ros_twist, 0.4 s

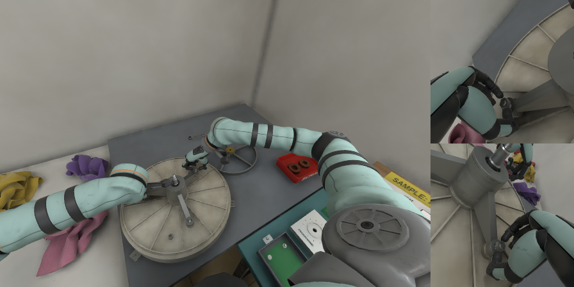R 477 -191 68, 0 -2 -100, 46 89 -2, 10, tips 14 23 90, 14 56 91, 6 36 61. L 476 -5 69, -1 -1 -100, -100 -1 1, 10, tips 14 -23 90, 14 -56 91, 6 -37 61. Base. Head -30 38. Camera 115 -44 561, 62 -39 -68, -49 -87 4

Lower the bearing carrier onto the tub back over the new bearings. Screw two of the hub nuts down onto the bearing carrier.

right_twist: {linear: {x: 0.000, y: 0.004, z: 0.001}, angular: {x: 0.03, y: 0.00, z: 1.31}}
right_gripper: {position: 0.004}
right_thumb: {thumb_x: 0.000, thumb_y: 0.000, thumb_z: 0.000}
right_index: {index_x: 0.001, index_y: -0.013, index_z: 0.001}
right_middle: {middle_x: 0.000, middle_y: 0.000, middle_z: 0.003}
left_twist: {linear: {x: -0.005, y: -0.001, z: 0.001}, angular: {x: 0.01, y: -0.01, z: 1.29}}
left_gripper: {position: 0.004}
left_thumb: {thumb_x: 0.001, thumb_y: 0.000, thumb_z: 0.000}
left_index: {index_x: 0.002, index_y: 0.016, index_z: 0.001}
left_middle: {middle_x: 0.000, middle_y: 0.000, middle_z: 0.000}
cmd_vel: {linear: {x: 0.000, y: 0.000}, angular: {z: 0.000}}
head: {pan: 0.00, tilt: 0.00}
